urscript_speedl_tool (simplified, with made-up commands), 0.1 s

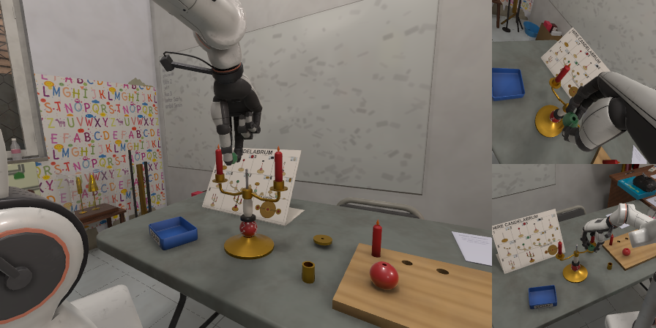R -41 79 620, 1 100 1, 16 -1 99, 25, tips 22 42 176, 34 90 178, 9 87 178, -14 61 80, -31 59 72. Base. Camera 378, 0 16 99, 100 3 0

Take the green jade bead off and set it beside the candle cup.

speedl(in_tool([-0.122, -0.091, 0.029, 0.00, 0.00, 0.00]), a=5)
rq_move(236)
set_thumb([0.000, 0.000, 0.000])
set_index([0.000, 0.000, 0.000])
set_middle([0.000, 0.000, 0.000])
set_ring([0.000, 0.000, 0.000])
set_little([0.000, 0.000, 0.000])
set_base([0.000, 0.000, 0.00])
